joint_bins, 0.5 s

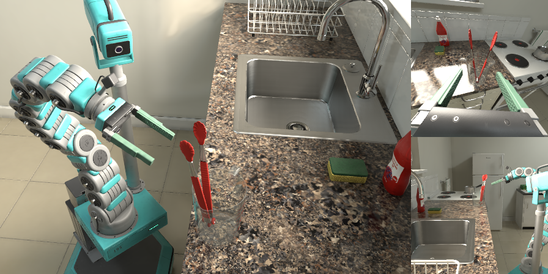R joints -18 -7 13 16 -13 24 162, 449 -10 1119, 83 40 -39, 44 -90 0, 80. Torso joints 204. Camera 993 -333 1659, -59 50 -63, 63 77 1

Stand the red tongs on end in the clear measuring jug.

done
